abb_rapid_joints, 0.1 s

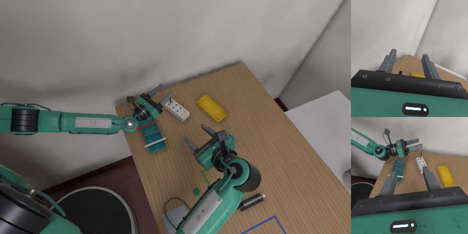R joints -3 31 32 109 -87 91 -70, 483 -422 282, 48 76 -44, 87 -45 18, 57. L joints 33 -10 -69 54 -88 -46 -53, 677 -208 162, 94 -31 16, -34 -93 16, 57. Torso joints 789. Camera 167 -499 919, 46 22 -86, 43 -90 0
T_ROB_R: MoveAbsJ [-3.4,31.1,32.1,108.5,-87.4,90.7,-69.7], vmax, fine, tool0;
T_ROB_R: g_MoveTo 57.0;
T_ROB_L: MoveAbsJ [33.5,-9.8,-68.9,54.0,-87.9,-46.5,-52.9], vmax, fine, tool0;
T_ROB_L: g_MoveTo 57.3;
Set_torso [789.1];

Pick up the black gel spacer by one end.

T_ROB_R: MoveAbsJ [-0.7,32.0,28.5,106.8,-88.2,90.8,-73.1], vmax, fine, tool0;
T_ROB_R: g_MoveTo 54.0;
T_ROB_L: MoveAbsJ [33.1,-12.1,-66.8,52.3,-77.8,-45.4,-64.6], vmax, fine, tool0;
T_ROB_L: g_MoveTo 52.3;
